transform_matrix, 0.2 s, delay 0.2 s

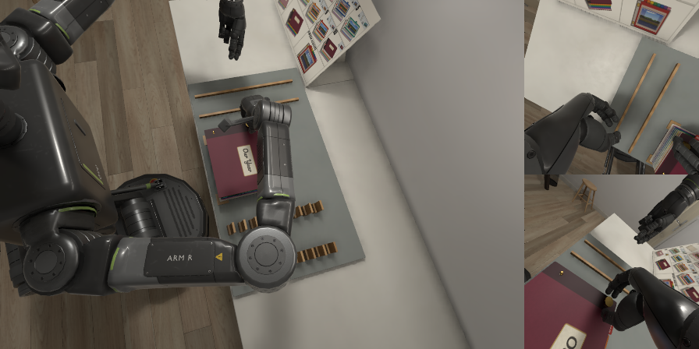R 488 3 882, -1 -2 -100, 18 98 -2, 27, tips 15 26 124, 24 68 125, 7 68 125, -10 40 66, -22 39 59. L 519 200 947, -44 -59 -67, -42 -53 74, 15, tips 15 -32 125, 24 -62 126, 6 -62 126, -10 -41 66, -21 -40 59. Base. Camera 292 -346 1592, 22 25 -94, 90 -42 9
right matrix: -0.984 0.175 -0.005 0.488 0.175 0.984 -0.017 0.003 0.002 -0.017 -1.000 0.882; gripper: 0.027; thumb: 0.015 0.026 0.124; index: 0.024 0.068 0.125; middle: 0.007 0.068 0.125; ring: -0.010 0.040 0.066; little: -0.022 0.039 0.059
left matrix: 0.791 -0.420 -0.444 0.519 -0.611 -0.527 -0.591 0.200 0.015 0.739 -0.674 0.947; gripper: 0.015; thumb: 0.015 -0.032 0.125; index: 0.024 -0.062 0.126; middle: 0.006 -0.062 0.126; ring: -0.010 -0.041 0.066; little: -0.021 -0.040 0.059
base: 0.000 0.000 0.000

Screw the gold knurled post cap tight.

right matrix: -0.799 -0.601 0.006 0.488 -0.601 0.799 -0.014 0.004 0.004 -0.014 -1.000 0.881
left matrix: 0.791 -0.420 -0.445 0.519 -0.612 -0.527 -0.590 0.200 0.014 0.738 -0.674 0.947; gripper: 0.014; index: 0.024 -0.061 0.126; middle: 0.006 -0.061 0.126; ring: -0.010 -0.041 0.065; little: -0.022 -0.040 0.058
